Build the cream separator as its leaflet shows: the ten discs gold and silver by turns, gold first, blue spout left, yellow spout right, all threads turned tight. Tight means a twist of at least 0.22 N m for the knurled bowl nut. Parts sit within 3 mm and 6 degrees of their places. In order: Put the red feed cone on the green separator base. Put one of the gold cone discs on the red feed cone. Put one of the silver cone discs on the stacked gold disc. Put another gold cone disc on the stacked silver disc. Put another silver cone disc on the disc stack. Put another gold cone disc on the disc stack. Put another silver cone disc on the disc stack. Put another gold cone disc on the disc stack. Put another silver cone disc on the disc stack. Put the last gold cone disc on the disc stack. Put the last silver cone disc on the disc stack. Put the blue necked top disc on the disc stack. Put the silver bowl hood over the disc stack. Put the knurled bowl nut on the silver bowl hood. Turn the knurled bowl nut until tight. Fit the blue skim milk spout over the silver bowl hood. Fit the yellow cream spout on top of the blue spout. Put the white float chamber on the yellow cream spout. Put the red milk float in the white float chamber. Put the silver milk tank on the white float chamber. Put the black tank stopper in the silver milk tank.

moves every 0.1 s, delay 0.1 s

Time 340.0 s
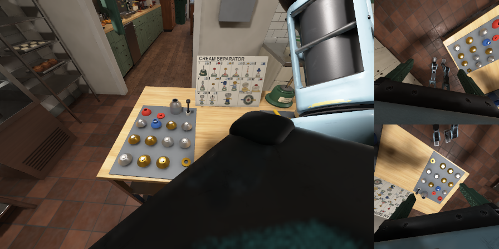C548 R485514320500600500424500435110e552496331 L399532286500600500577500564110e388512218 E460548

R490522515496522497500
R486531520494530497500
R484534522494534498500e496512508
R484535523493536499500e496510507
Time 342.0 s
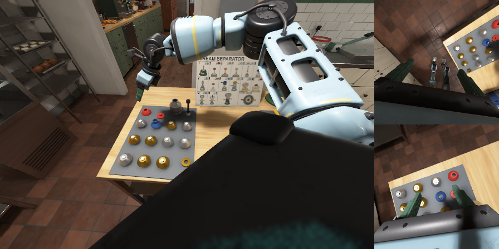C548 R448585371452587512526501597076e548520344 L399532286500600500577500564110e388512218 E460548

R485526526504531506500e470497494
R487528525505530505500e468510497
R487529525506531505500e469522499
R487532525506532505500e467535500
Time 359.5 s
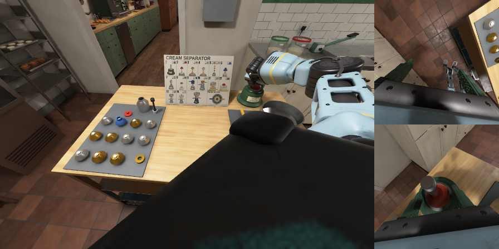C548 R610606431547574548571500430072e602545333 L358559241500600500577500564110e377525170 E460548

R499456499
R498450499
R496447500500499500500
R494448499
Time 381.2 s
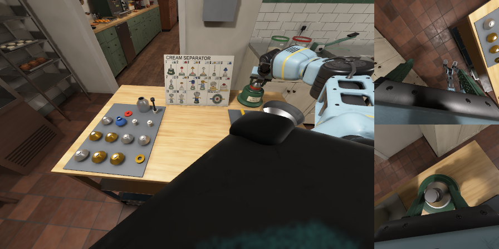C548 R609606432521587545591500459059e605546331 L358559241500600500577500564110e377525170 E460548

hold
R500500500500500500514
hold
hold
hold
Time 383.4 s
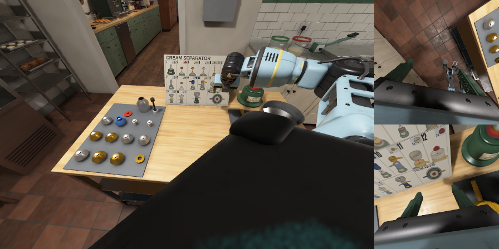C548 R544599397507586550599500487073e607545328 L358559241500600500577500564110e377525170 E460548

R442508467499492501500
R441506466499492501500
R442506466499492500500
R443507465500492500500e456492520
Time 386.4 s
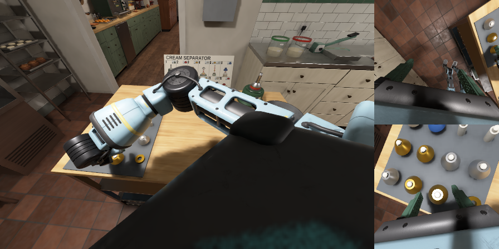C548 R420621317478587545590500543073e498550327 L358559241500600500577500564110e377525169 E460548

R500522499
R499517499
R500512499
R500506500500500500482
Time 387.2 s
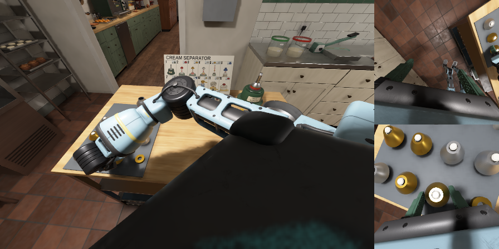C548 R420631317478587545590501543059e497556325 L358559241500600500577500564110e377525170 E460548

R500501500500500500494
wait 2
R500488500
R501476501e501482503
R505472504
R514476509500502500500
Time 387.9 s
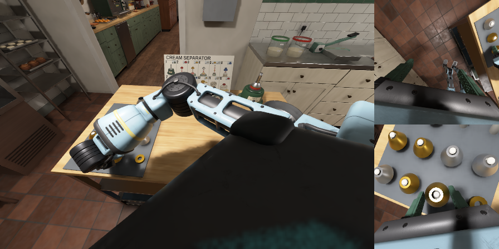C548 R420626317478587545590501543059e497552326 L358559241500600500577500564110e377525169 E460548

R529479520500504500500
R543481531500506499500
R551484536500507499500
R554486537500508500500e550485527
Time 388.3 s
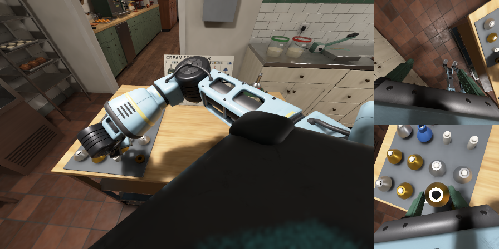C548 R432617325480587546592500539059e508545335 L358559241500600500577500564110e377525170 E460548

R555488537500508500500e552485523
R555488537500508499500e554488519
R555488538500508499500e557491515
R555488538500508500500e558492510
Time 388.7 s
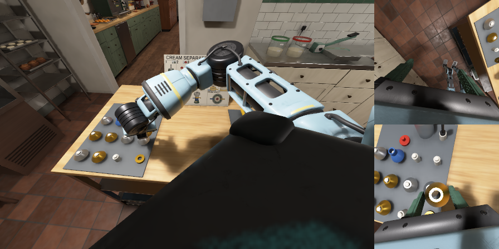C548 R456611341486587548596500528059e531539345 L358559241500600500577500564110e377525169 E460548

R555488537500508500500e559493506
R554488536500507499500e559496502
R555489536500507499500e556496497
R555487536500508500500
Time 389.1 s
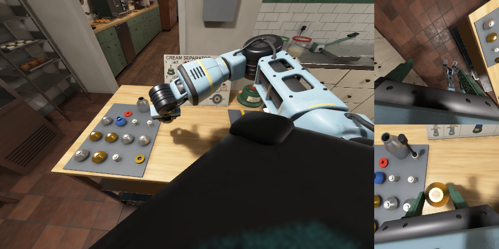C548 R479606357491587549599500517059e557537348 L358559241500600500577500564110e377525170 E460548

R555488535500508500500
R555488535500508499500
R555487535500507499500
R556488534500507500500e545504481
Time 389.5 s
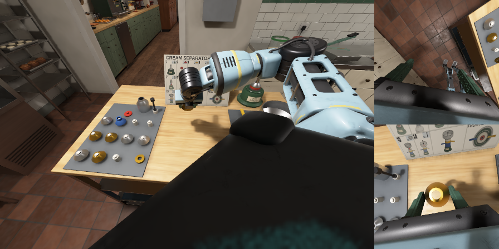C548 R503600373497587550600500506059e581537343 L358559241500600500577500564110e377525170 E460548

R557488533501508500500
R556488533501508499500
R557488533500508499500
R556488533500508500500
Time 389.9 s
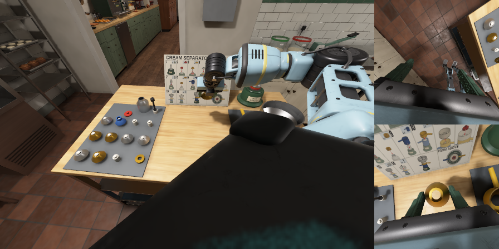C548 R528595387503587550600500495059e599540334 L358559241500600500577500564110e377525170 E460548

R557487532500508500500
R558487532500508499500
R558488531501507499500
R558488531501507499500
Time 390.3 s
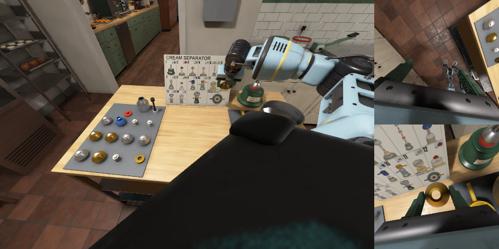C548 R553589402508587549599500483059e609544327 L358559241500600500577500564110e377525170 E460548

R557488531500508500500
R557487531500508500500
R558487530501508499500
R557488530501508499500
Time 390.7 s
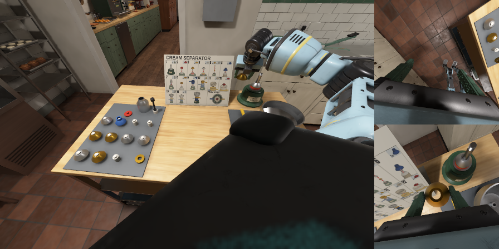C548 R578584415513587547596500472059e612545324 L358559241500600500577500564110e377525170 E460548

R555491529500507499500
R551494527500507499500e488492511
R540501522501506499500e488492510
R526508516e491495508
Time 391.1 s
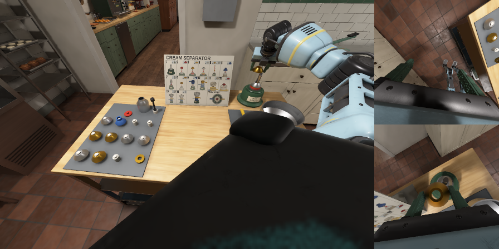C548 R602580428519587545592500462059e608543328 L358559241500600500577500564110e377525170 E460548

R513516508501502499500
R504519503
R500515500500500500500
R499509500
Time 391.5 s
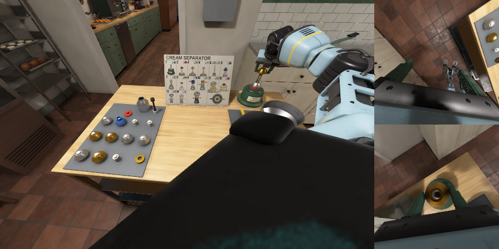C548 R609586432521587545591500458059e606542330 L358559241500600500577500564110e377525170 E460548

hold
hold
hold
hold
hold
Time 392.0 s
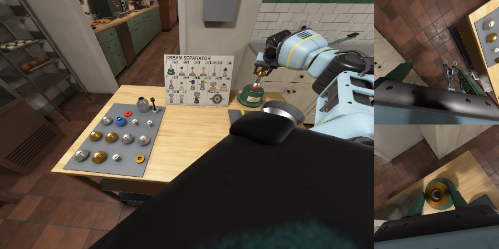C548 R609588432521587545591500459059e606543330 L358559241500600500577500564110e377525170 E460548

R500508500
R500516499
R501525499
R500530500
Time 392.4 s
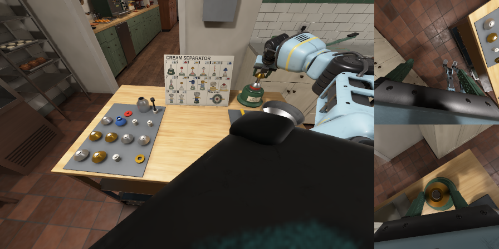C548 R609593432521587545591500459060e606543330 L358559241500600500577500564110e377525170 E460548

R500528500
R500522500
R500514500
R500508500
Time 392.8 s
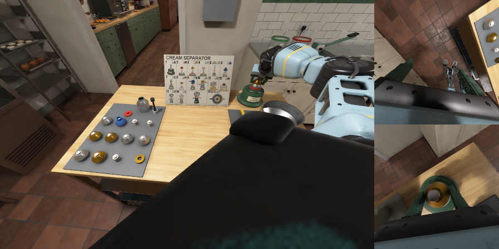C548 R609604432521587545591500459059e605545330 L358559241500600500577500564110e377525169 E460548

hold
hold
hold
R500500500500500500513
hold
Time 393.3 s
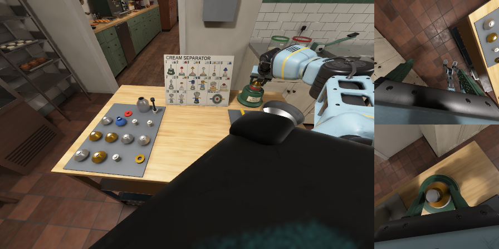C548 R609605432521587545591500459059e605546331 L358559241500600500577500564110e377525170 E460548

hold
hold
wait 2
R499486500
R497472499500500500503
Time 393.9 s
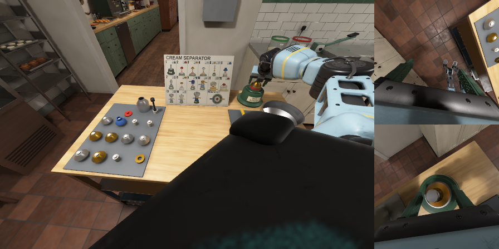C548 R609605432521587545591500459072e605546331 L358559241500600500577500564110e377525170 E460548

R490466495
R481469489
R465479481
R452491475
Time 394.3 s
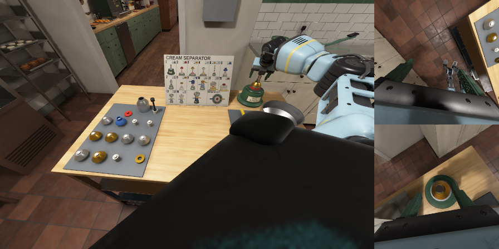C548 R603591428520587546591500459075e609544327 L358559241500600500577500564110e377525170 E460548

R446502472
R443508470
R442511469
R442512469500500501500
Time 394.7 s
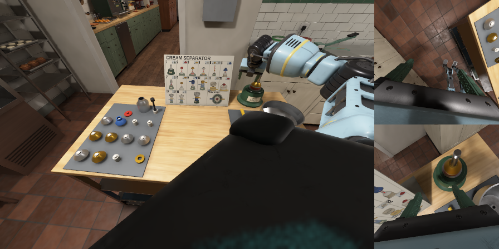C548 R583591417521586546591500459075e611545326 L358559241500600500577500564110e377525170 E460548

R442512469e490494511
R442512469e484492514
R442510470e480490516
R443513469
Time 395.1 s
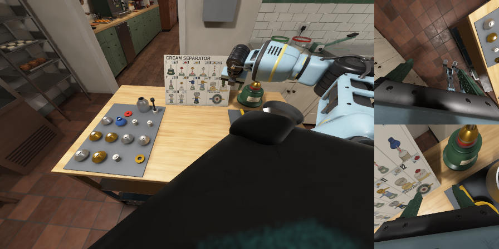C548 R558595404521586546591500458075e606543330 L358559241500600500577500564110e377525170 E460548

R443510470
R443512469
R444511469
R444511470e456493519
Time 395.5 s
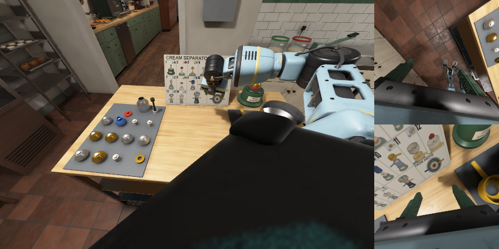C548 R533600391521586546591500458075e593540338 L358559241500600500577500564110e377525170 E460548

R443510470e453493517
R443510470e448496515
R443511469e446500512
R444511470e444502508
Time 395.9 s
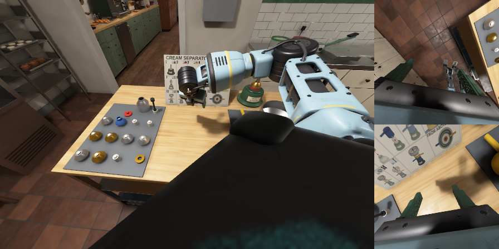C548 R509605377521586546591500458075e572538346 L358559241500600500577500564110e377525170 E460548

R444509470500499501500e443503503
R444511470e442505499
R443511469e441507495
R444511469e441510490
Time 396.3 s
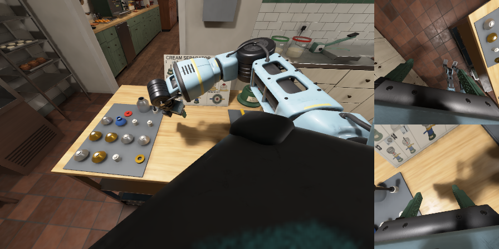C548 R481610362521587546591500459075e540540347 L358559241500600500577500564110e377525170 E460548

R444509470e442510485
R444511470e443511480
R449513473
R455512477
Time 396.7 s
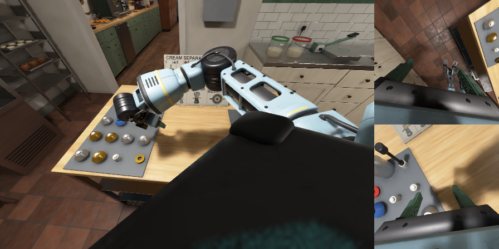C548 R460614351521587545591499459075e521544341 L358559241500600500577500564110e377525170 E460548

R469514483
R482514490
R492511496
R498507499
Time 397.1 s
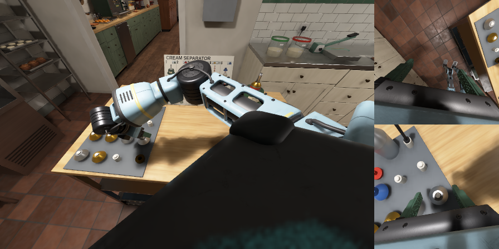C548 R445621343521587545591499459075e506550333 L358559241500600500577500564110e377525170 E460548

hold
hold
hold
hold
hold
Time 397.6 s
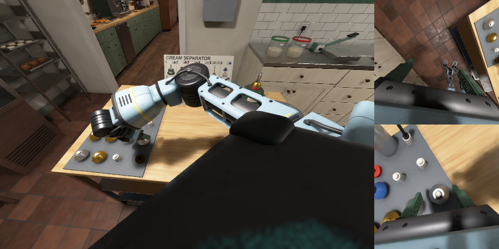C548 R445622342521587545591500459075e506551333 L358559241500600500577500564110e377525170 E460548

R500509500
R501518500
R501521500
R500518500
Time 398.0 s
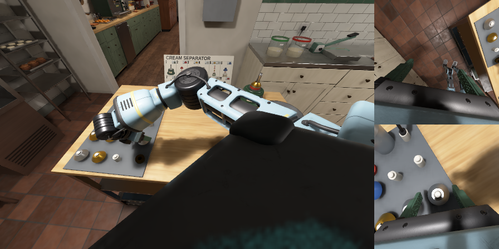C548 R445627343521587545591500459075e505553333 L358559241500600500577500564110e377525170 E460548

R500512499
R501506499500500500479
R501502500
hold
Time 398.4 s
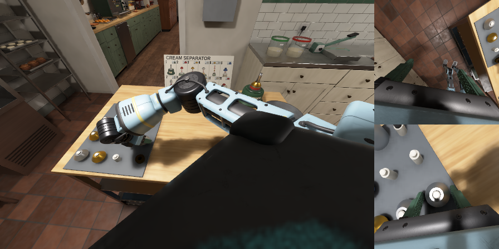C548 R445631342521587545591500459059e505556332 L358559241500600500577500564110e377525170 E460548

hold
hold
R500501500500500500495
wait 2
R500486500
R501471501
R509462506
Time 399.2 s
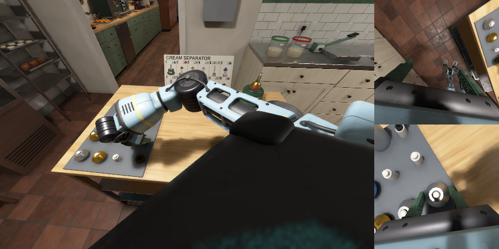C548 R445627342521587546591500459058e505555332 L358559241500600500577500564110e377525170 E460548

R520463511
R536468520e537475522
R549475527e549477524
R556483531e557483522
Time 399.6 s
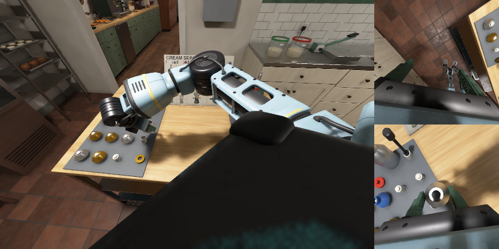C548 R457612349520587546591500459058e516544339 L358559241500600500577500564110e377525170 E460548

R559486532e560487518
R559489532e561490513
R559489532
R558487532
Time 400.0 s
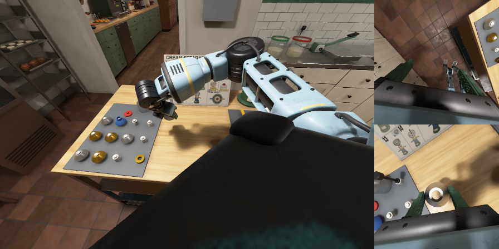C548 R485606364520587546591500459058e549538348 L358559241500600500577500564110e377525170 E460548

R559489531
R559489531
R559488532e556499489
R559488532e554499485
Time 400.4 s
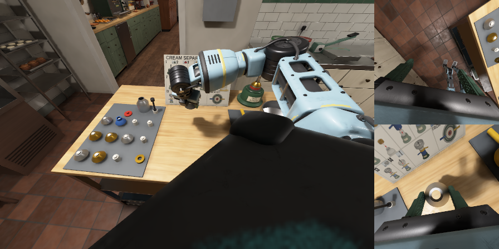C548 R508601376520587545591500459058e569537346 L358559241500600500577500564110e377525170 E460548

R558488532e552503482
R558489531e545506481
R558489531
R559488532
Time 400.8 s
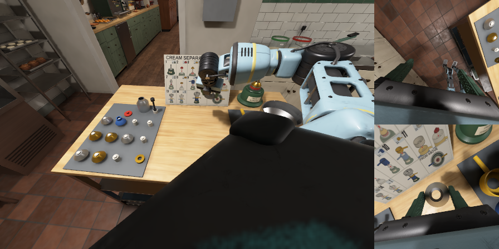C548 R536595392520587545591500459058e596539336 L358559241500600500577500564110e377525169 E460548

R559488532500501499500
R558488532
R558488532
R559488532
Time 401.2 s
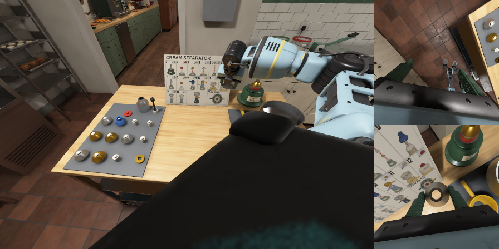C548 R559591404521587545591500459058e605542330 L358559241500600500577500564110e377525170 E460548

R559488532
R559489531
R558489531
R557489531
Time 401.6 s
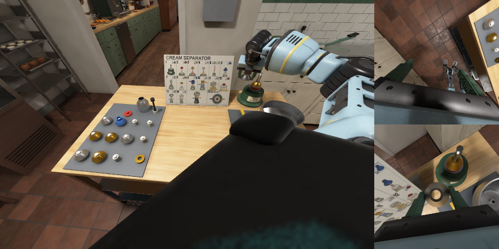C548 R584586418520587545591500459058e611544326 L358559241500600500577500564110e377525170 E460548

R553491529
R545495525500500499500
R533500519e489494509
R518508511e494495506
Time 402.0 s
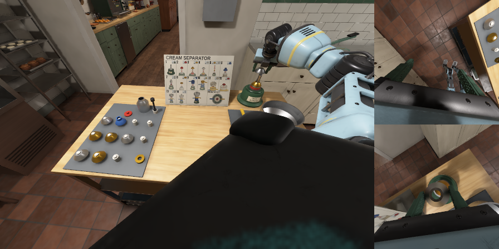C548 R606583430520587545591500459058e608543328 L358559241500600500577500564110e377525170 E460548

R506513505
R501512501
R499507500
R499503500
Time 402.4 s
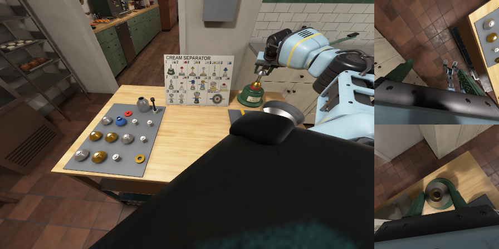C548 R609588432521587545591500459058e606542330 L358559241500600500577500564110e377525170 E460548

hold
hold
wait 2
R500508500
R500517500
